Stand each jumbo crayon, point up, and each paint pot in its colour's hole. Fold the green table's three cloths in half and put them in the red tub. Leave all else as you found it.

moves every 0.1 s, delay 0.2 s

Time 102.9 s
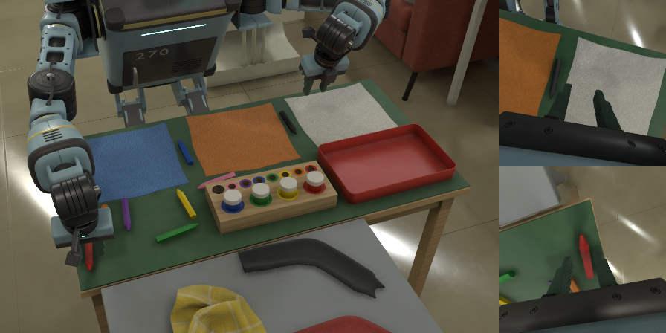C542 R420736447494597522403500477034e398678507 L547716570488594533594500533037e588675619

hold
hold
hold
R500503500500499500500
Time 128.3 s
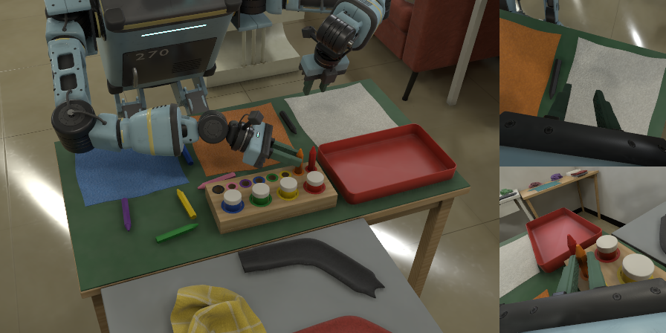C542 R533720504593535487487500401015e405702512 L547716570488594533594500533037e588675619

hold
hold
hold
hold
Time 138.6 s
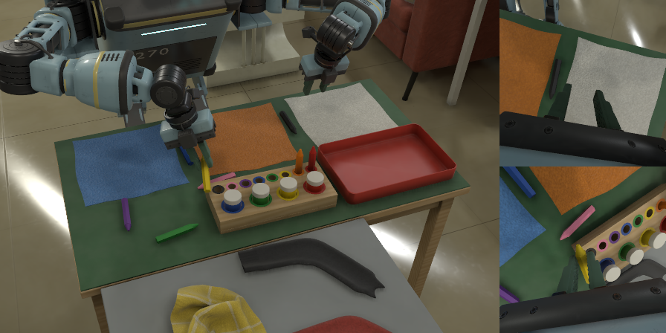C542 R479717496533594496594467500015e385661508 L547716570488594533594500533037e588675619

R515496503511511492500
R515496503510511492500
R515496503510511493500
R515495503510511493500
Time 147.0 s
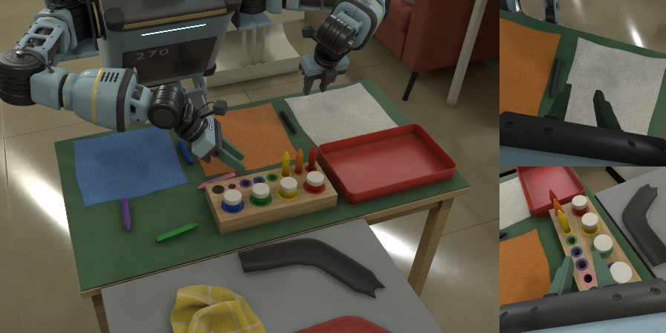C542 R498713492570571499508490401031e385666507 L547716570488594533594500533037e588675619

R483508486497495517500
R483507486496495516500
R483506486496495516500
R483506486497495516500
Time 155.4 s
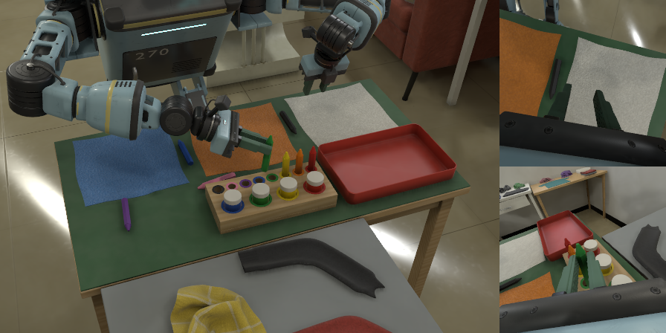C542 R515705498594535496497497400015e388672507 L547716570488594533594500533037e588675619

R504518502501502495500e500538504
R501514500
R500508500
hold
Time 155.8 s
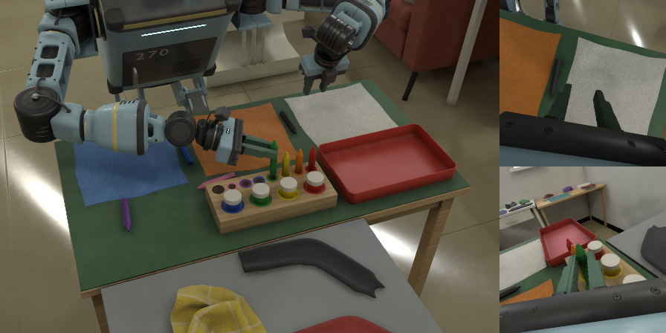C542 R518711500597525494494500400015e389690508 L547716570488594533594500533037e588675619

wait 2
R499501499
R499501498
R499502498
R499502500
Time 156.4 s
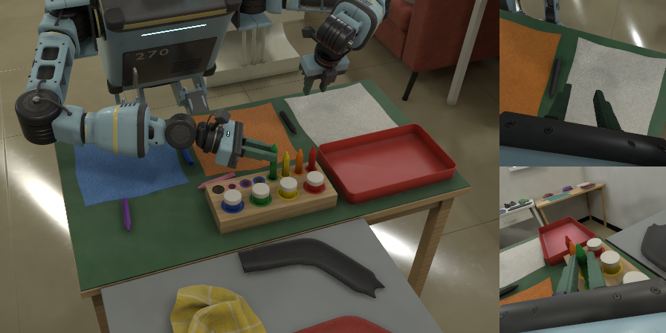C542 R518712500596526494494500400015e389692508 L547716570488594533594500533037e588675619

R500503500
R500503500
R500503500
R500503500
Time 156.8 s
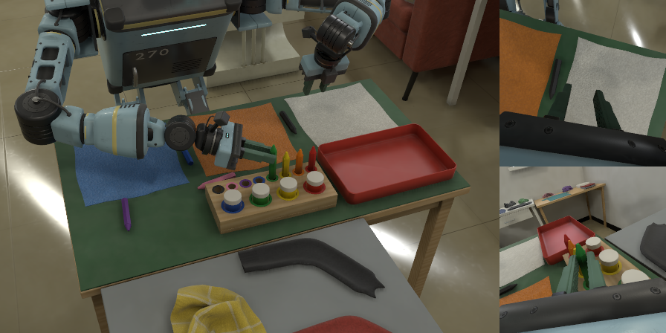C542 R518713499596526494494500400015e388692508 L547716570488594533594500533037e588675619

R500504500
R500506501
R500506500
R500506500
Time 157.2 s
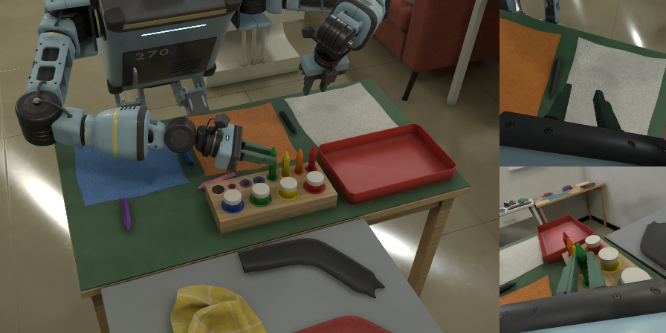C542 R518715499596526494494500400015e388693508 L547716570488594533594500533037e588675619

R500505500
R500505500
R500505500
R500506500
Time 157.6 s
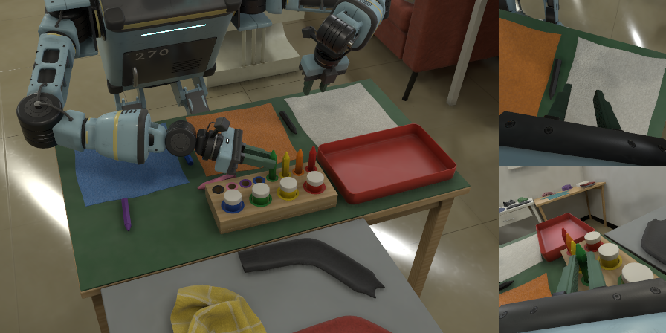C542 R518717499596526494494500400015e389695509 L547716570488594533594500533037e588675619

R500506500
R500506500
R500505500
R500505500
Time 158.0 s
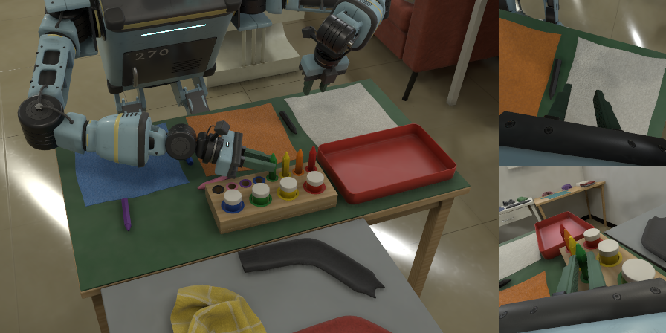C542 R518720499596526494494500400015e389697509 L547716570488594533594500533037e588675619

hold
R500500500
hold
hold
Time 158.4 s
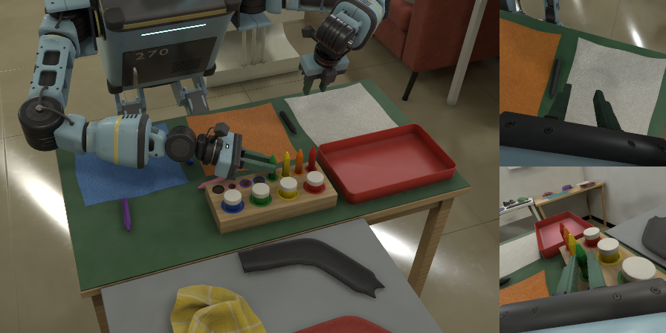C542 R518720499597525494494500400015e389698509 L547716570488594533594500533037e588675619

R500500500
hold
hold
R500500500500500500513
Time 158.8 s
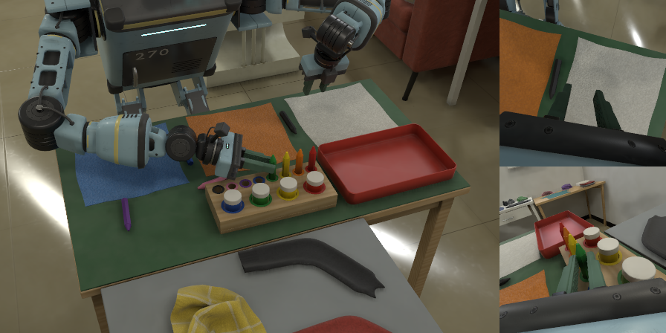C542 R518720499596526494494500400015e389698509 L547716570488594533594500533037e588675619

hold
hold
hold
hold
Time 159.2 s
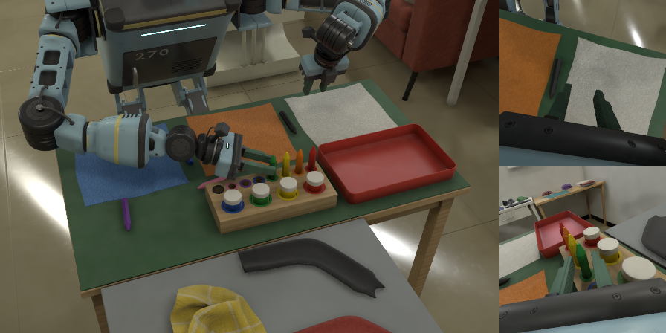C542 R518720499596526494494500400028e389698509 L547716570488594533594500533037e588675619

hold
hold
hold
R490495501
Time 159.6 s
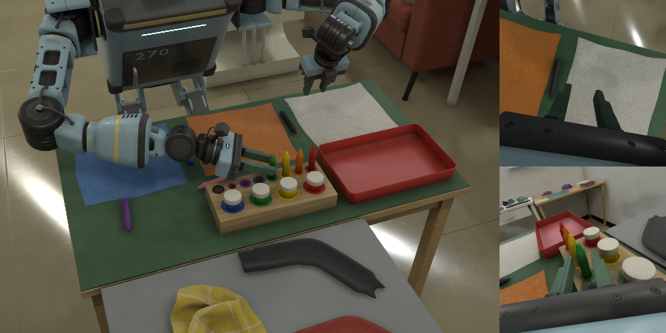C542 R518720499596526494494500400028e389698509 L547716570488594533594500533037e588675619

R479488501
R472478501
R472472503500499502500
R476478507499496507500
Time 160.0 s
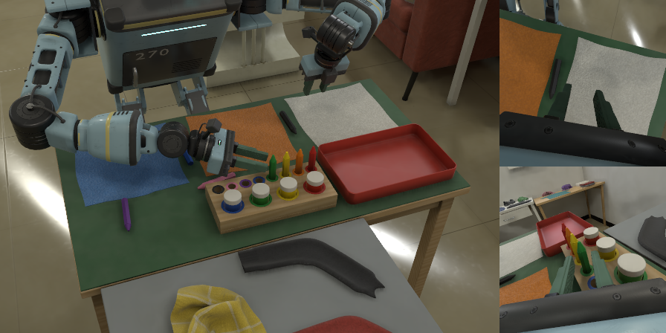C542 R512717499596526494493500400028e384697509 L547716570488594533594500533037e588675619

R482490510499494513500
R487500509499494516500e503442499
R489505509499494517500e505463501
R491507511499493517500e506479501 Le500501500
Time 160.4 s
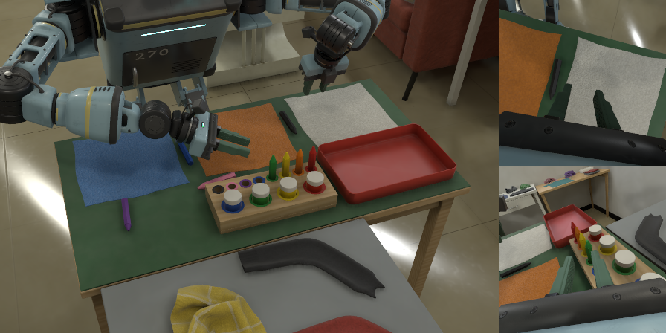C542 R502709503593538499499498400028e376677507 L547716570488594533594500533037e588675619

R492507512498493516500e506487501
R491506511497492515500e507490500
R490509511497491514500 Le500500500
R490507511496490513500
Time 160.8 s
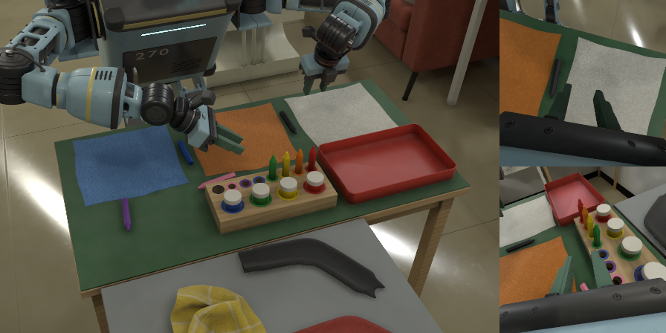C542 R498712507580559506510497401028e378666508 L547716570488594533594500533037e588675619

R490504510494489512500
R488508511493488511500
R489504510493488509500
R489504510492487508500
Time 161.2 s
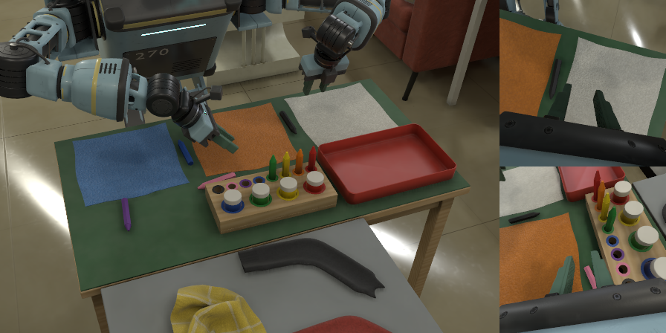C542 R494715512566574513527493404028e381662508 L547716570488594533594500533037e588675619

R489504509492487507500
R490504509492486506500
R490503508491486505500
R489503508491486505500
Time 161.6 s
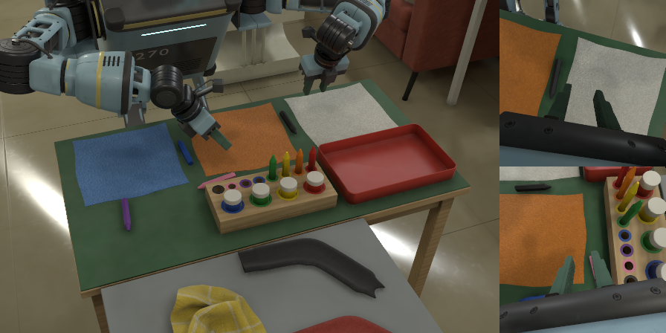C542 R489717516554583515546486412028e383660509 L547716570488594533594500533037e588675619

R489503508492486505500
R489503509492486505500
R489503508491486505500
R489503508491486505500
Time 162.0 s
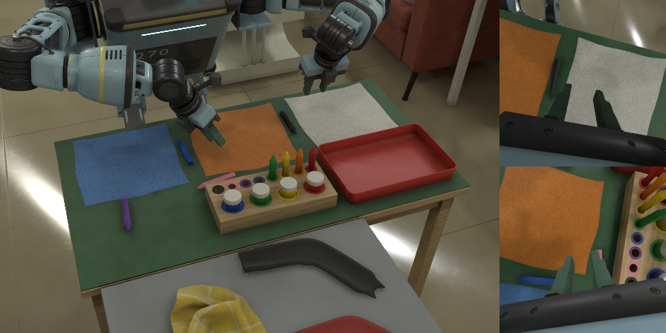C542 R484718520544588515565480427028e384658509 L547716570488594533594500533037e588675619

R490503508492486504500
R490503508492486505500
R489503508491486505500
R489503508491486505500
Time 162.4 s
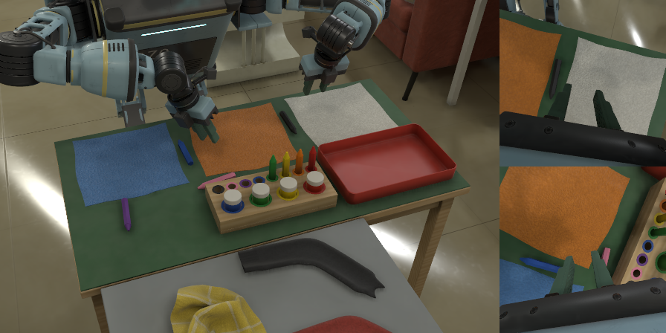C542 R479720524535593511580476445028e384656509 L547716570488594533594500533037e588675619

R489503507491486505500e504490503
R490502507492486505500e504489503
R490502507492486505500
R490502507491486505500
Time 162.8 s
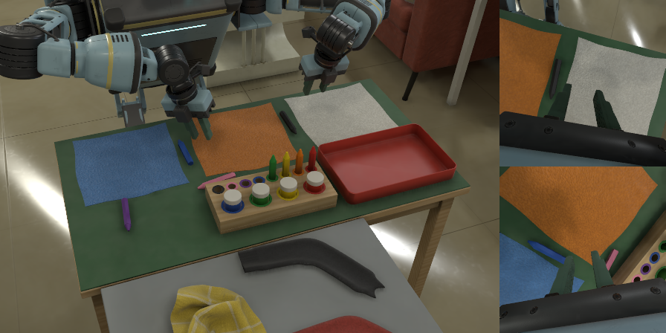C542 R475721527526596505592477467028e386653510 L547716570488594533594500533037e588675619

R489503508491486505500
R490503508492486505500
R490503507492486505500
R490502506491487504500
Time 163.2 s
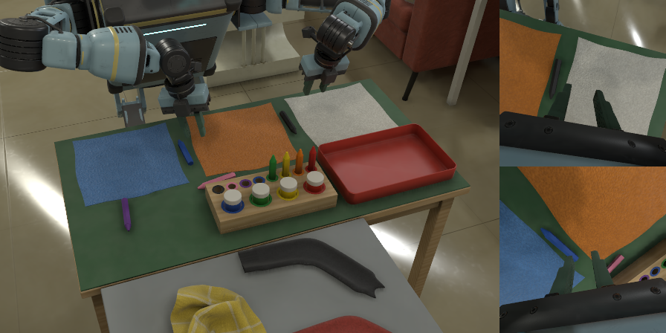C542 R470722530519598497598481490028e388649511 L547716570488594533594500533037e588675619

R490502507491487505500
R490503507492486505500
R490504507492486505500e507492504
R490507507491486505500e509492504
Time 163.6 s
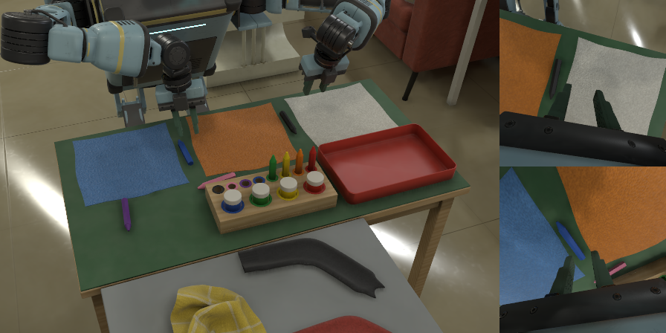C542 R466723533513598487598488513028e390646513 L547716570488594533594500533037e588675619

R491510507492487504500e511495504
R493518506494490503500
R496524503496494502500
R498523501498497501500
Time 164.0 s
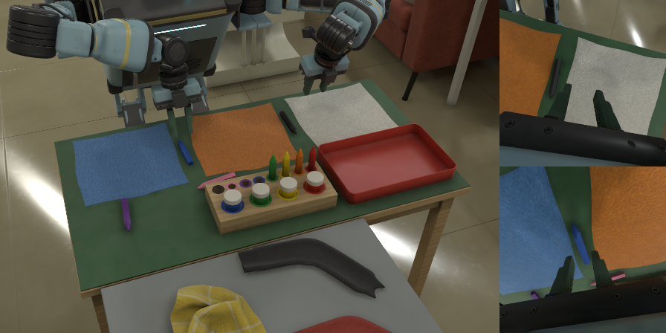C542 R462727536511597478594498534028e394643514 L547716570488594533594500533037e588675619

R500517500
R500509500
R500503500
hold
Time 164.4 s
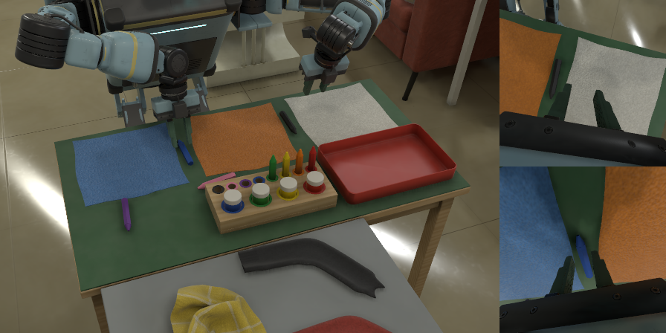C542 R461736537510596475593500537028e398648513 L547716570488594533594500533037e588675619

hold
R500500501501500500496
R500502502
R500503503501500501500
R500504502
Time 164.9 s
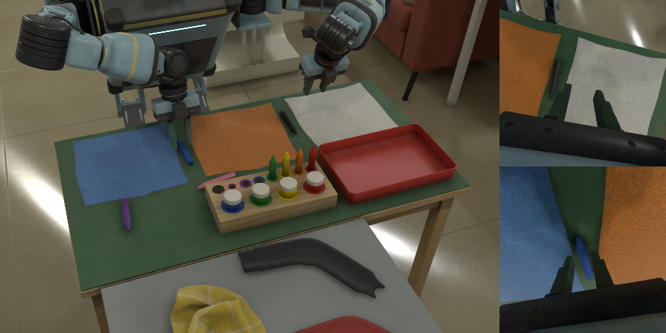C542 R461736537510597476593500537028e398649512 L547716570488594533594500533037e588675619

R500504501
R500504500
R500503500
R500502500
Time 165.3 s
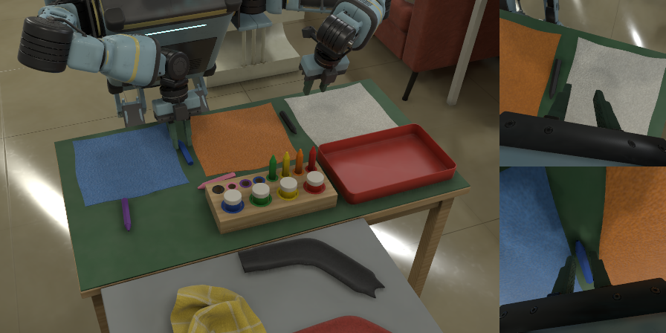C542 R461738538509597477593500537024e399650512 L547716570488594533594500533037e588675619

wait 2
R500500500500500500495
hold
R500500500500500500495
hold
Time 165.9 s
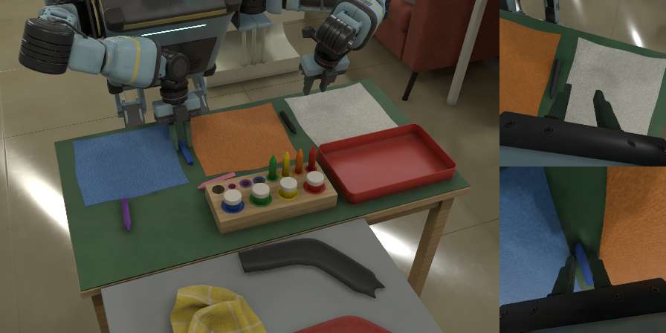C542 R461739538509597477593500537024e400650512 L547716570488594533594500533037e588675619

hold
R500500500500500500495
hold
R500500500500500500495
hold
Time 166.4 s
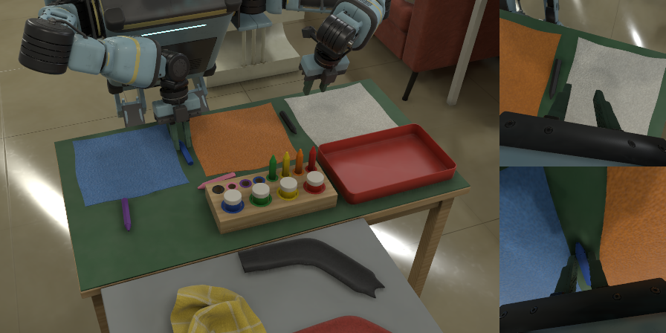C542 R461739538509597477593500537016e400650512 L547716570488594533594500533037e588675619

R500500500500500500495
hold
R500500500500500500504
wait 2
R500488501
R500475501e493481506
R501465500501502499500
R502463500503505498500
